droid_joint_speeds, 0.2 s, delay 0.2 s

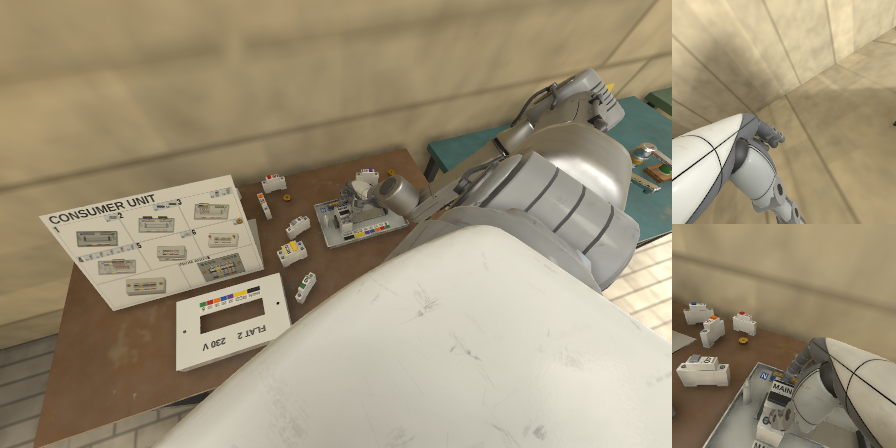R joints 9 80 -73 114 -30 -38 148, 428 -391 74, 19 34 -92, 89 -45 2, 24, tips 14 21 134, 17 75 135, 7 48 68, -11 46 60. L joints -25 53 74 123 -95 52 -87, 377 539 671, 84 -53 7, -54 -84 7, 104, tips 9 10 133, 25 -112 135, 6 -113 135, -11 -113 131. Torso joints 935. Base. Head -43 58. Camera 100 -46 759, 38 -36 -85, -69 -73 0

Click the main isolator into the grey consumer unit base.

[0.00, 0.01, 0.00, 0.01, 0.00, -0.01, 0.00, 0.73, -0.002, -0.010, 0.000, -0.001, 0.011, 0.001, 0.000, 0.000, 0.000, 0.000, 0.000, 0.000, 0.00, 0.00, 0.00, 0.00, 0.01, 0.00, -0.01, 0.00, 0.000, 0.000, 0.000, 0.000, 0.000, 0.000, 0.000, 0.000, 0.000, 0.000, 0.000, 0.000, 0.000, 0.000, 0.000, 0.00, 0.00, 0.00]
